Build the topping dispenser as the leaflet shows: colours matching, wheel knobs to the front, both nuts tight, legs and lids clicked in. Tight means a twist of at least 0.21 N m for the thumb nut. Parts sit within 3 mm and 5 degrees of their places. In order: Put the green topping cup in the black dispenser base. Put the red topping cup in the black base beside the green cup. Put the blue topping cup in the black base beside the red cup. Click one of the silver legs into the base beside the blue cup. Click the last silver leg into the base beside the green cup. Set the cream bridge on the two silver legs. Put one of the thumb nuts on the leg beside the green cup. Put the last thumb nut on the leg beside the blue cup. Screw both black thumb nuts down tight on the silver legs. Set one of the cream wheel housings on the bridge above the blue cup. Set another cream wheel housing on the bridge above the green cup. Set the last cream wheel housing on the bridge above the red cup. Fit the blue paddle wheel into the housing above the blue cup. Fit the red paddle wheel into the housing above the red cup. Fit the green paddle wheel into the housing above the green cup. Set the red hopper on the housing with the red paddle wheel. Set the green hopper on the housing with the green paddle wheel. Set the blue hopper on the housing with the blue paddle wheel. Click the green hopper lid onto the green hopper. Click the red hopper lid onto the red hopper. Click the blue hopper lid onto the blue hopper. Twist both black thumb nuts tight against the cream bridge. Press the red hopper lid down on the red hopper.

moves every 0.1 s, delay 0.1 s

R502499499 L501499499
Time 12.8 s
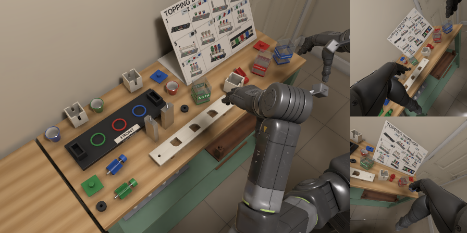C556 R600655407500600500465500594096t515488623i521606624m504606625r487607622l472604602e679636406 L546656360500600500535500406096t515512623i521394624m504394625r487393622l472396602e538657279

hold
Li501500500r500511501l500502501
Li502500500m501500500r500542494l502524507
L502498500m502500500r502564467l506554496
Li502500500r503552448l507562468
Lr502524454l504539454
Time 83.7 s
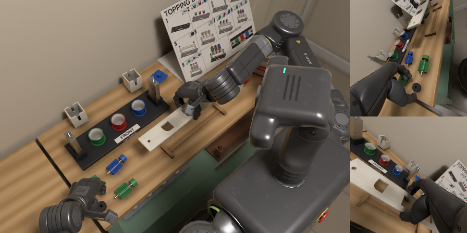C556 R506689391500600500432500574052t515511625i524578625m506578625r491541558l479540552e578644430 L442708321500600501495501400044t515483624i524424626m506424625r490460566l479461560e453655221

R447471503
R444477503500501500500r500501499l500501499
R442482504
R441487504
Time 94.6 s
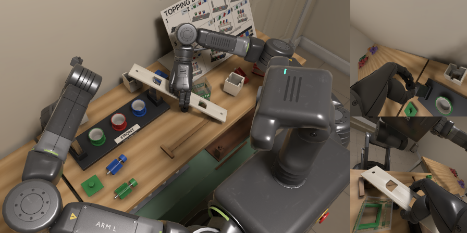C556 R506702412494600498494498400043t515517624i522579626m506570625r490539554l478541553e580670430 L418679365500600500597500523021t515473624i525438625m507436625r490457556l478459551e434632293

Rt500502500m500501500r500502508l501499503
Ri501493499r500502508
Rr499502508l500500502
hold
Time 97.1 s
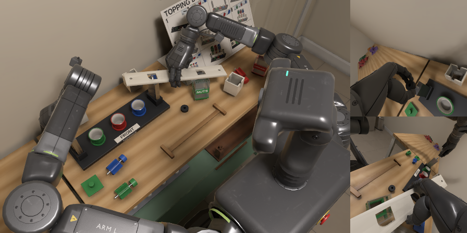C556 R504698431501600498438499422056t497511622i526577626m516587625r490540563l479540558e585666431 L417678364500600501597500523021t517473624i525438625m507437625r490457556l478459551e434632293

R498501505499499498500t521541492r500500497l500500498
Rr500500497l501501498
R500500504t522536494m491474496r500501497l501501498
hold
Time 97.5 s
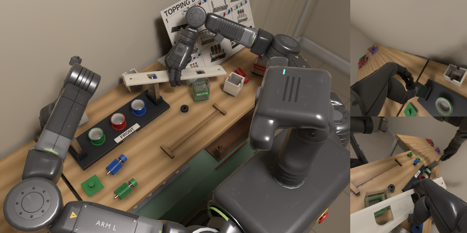C556 R503698431499600498444498417042t496517621i525570624m513579623r490540559l479540554e585667431 L417679366500600500597500522021t517473624i525438625m507437625r490457556l478459551e434633293

Ri497486497r500501498l500500498
Rt519527498i498490499m493481498r500501498l500500498 L502500500499500500500
Rt519522499i498493499m493484499 L502502501497500500500
Rt518518500i498495499m494486499l500501498 L502503501495500499500
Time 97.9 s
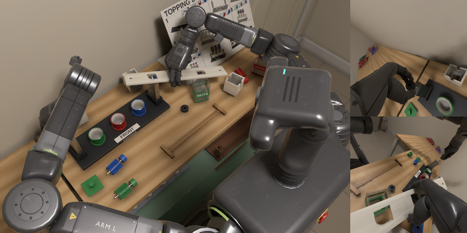C556 R503698431500600499443499418044t497516621i525570624m513579624r490541557l479541552e585667431 L417678365500600500597500523021t517473624i525438625m507437625r490457556l478459551e434632293

Rt518515501i498495500m494486499r499501499 L502503501495500499500e503494506
Rt517514501i499496500m494486499 L502503501496500500500
Rt517519500i498493499m494484498 L501503501e503492502
Rt516521499i498490498m494483498r500501500 L501505501e501497500
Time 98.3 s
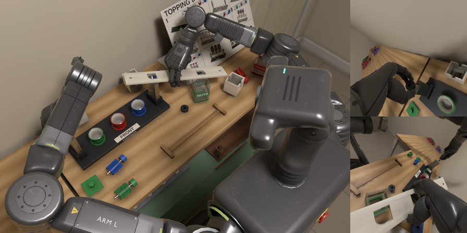C556 R503698431501600499443500418047t498515621i525572625m513581625r490542556l478542551e585666431 L417680365501600494597501522021t517473624i525438625m507437625r490457556l478459551e435631295

L501505501t502471489
Rt516521499 L501505502
Rt516522499m494482498
Rt516523499
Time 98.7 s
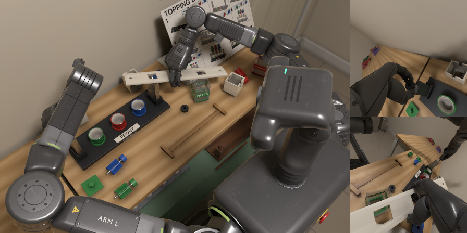C556 R503698431501600499443500418045t498516621i525571624m513580625r490543556l478542551e585666431 L417681365500600494597501523021t515473624i525438625m507436625r490457556l478459551e436630295

Rm494482497
Rt515523499
hold
L500501503
L500499503
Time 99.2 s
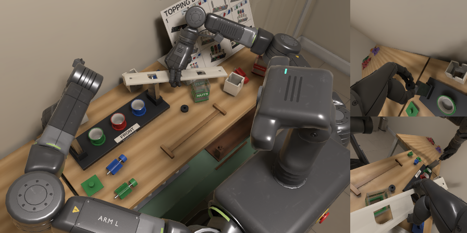C556 R503698431501600499443500418045t497516621i525571624m513580624r490543556l478542551e585666431 L417681365500600494597501523020t515473624i525438625m507436625r490457556l478459551e436630295

L499499502
L499500501t505472490i496515495
L500500500
Rt515522499m494483498 L501500499
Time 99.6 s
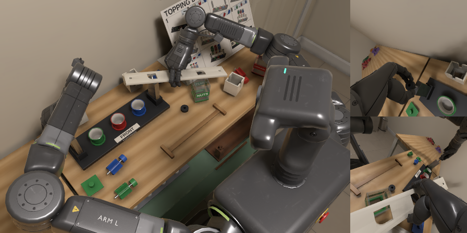C556 R503698431501600499443500418045t497516621i525571624m513580624r490543556l478542551e585666431 L417681365501600494597501522021t516473624i524437626m507436625r490457556l478459551e436630295

L502500499
L503500500
L503500501
L503500503
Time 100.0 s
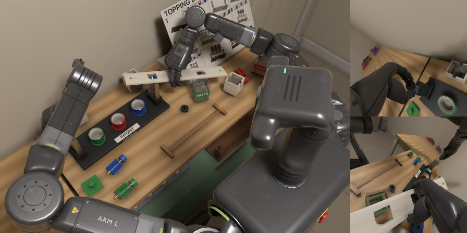C556 R503698431501600499443500418045t497516621i525571624m513580624r490543556l478542551e585666431 L417681365501600494597501523021t517473624i524437626m507437625r490457556l478459551e435630295

L502500504
hold
L500501504t501472490
L499501503
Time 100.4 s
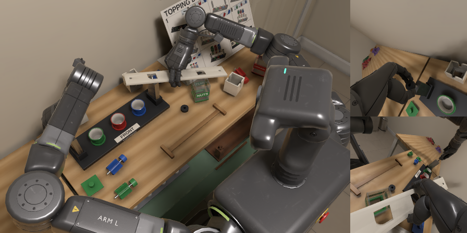C556 R503698431501600499443500418045t497516621i525571624m513580624r490543556l478542551e585666431 L418681365501600494597501523021t517473624i524437626m507437625r490457556l478459551e436630295

L499502501
L500503500
hold
hold
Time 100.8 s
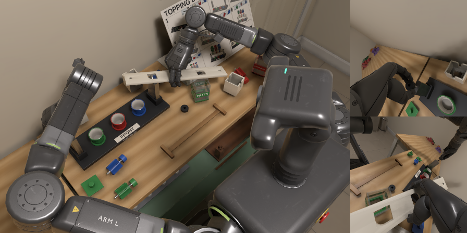C556 R503698431501600499443500418045t497516621i525571624m513580624r490543556l478542551e585666431 L417681365501600494597501522021t516473624i524437626m507436625r490457556l478459551e435630295

L500499501
Rt514521499 L500495501
L500492501
L501490501
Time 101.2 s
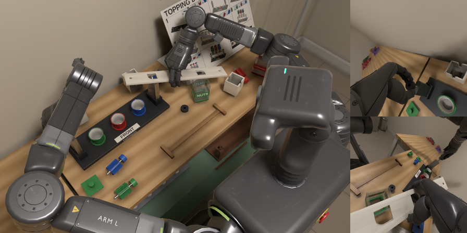C556 R503698431501600499443500418045t496516621i525571624m513580624r490543556l478542551e585666431 L417680365501600494597501522021t516473624i524437626m507436625r490457556l478459551e436630295

hold
L501496501
hold
hold
